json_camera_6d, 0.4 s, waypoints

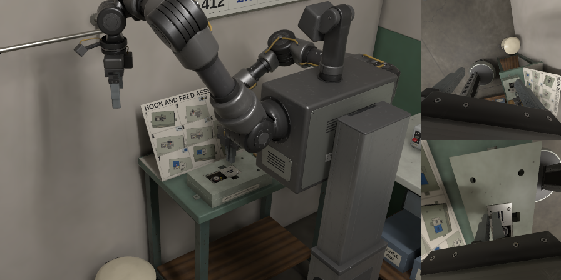R 76 71 1978, -2 86 51, 64 41 -65, 8. L -248 -124 1405, -2 86 51, -9 -51 85, 110. Base. Camera 1169, 2 -86 -52
{"right": {"position": [0.076, 0.071, 1.978], "rotation": [0.770, -0.314, 0.555, 0.638, 0.408, -0.654], "gripper": 0.008}, "left": {"position": [-0.248, -0.124, 1.405], "rotation": [-0.996, 0.034, -0.086, -0.091, -0.512, 0.854], "gripper": 0.110}, "base": [0.000, 0.000, 0.000]}

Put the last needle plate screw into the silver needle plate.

{"right": {"position": [0.076, 0.077, 1.982], "rotation": [0.771, -0.312, 0.555, 0.637, 0.409, -0.654], "gripper": 0.006}, "left": {"position": [-0.247, -0.125, 1.405], "rotation": [-0.994, 0.041, -0.097, -0.104, -0.511, 0.853], "gripper": 0.110}, "base": [0.000, 0.000, 0.001]}
